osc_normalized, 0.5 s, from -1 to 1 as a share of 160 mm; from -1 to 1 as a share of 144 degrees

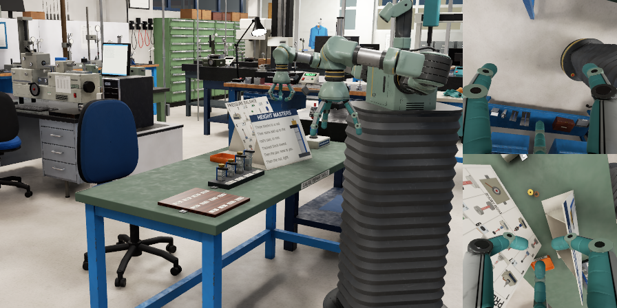R 350 -635 266, 0 1 -100, 15 99 1, 41, tips 0 -28 132, 24 14 133, -25 15 132. L 424 418 303, 0 0 -100, 0 -100 0, 142, tips 0 82 147, 71 -41 147, -71 -41 147. Base. Camera 947 2000 582, -13 -97 -22, -99 13 1

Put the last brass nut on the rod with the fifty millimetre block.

[-0.221, -0.361, -0.245, -0.001, 0.001, 0.060, 0.43, 0.000, 0.000, 0.000, 0.000, 0.000, 0.000, 0.000, 0.000, 0.000, 0.000, -0.002, 0.001, 0.001, -0.001, 0.000, -1.00, 0.000, 0.000, 0.000, 0.000, 0.000, 0.000, 0.000, 0.000, 0.000, 0.000, 0.000, 0.000]
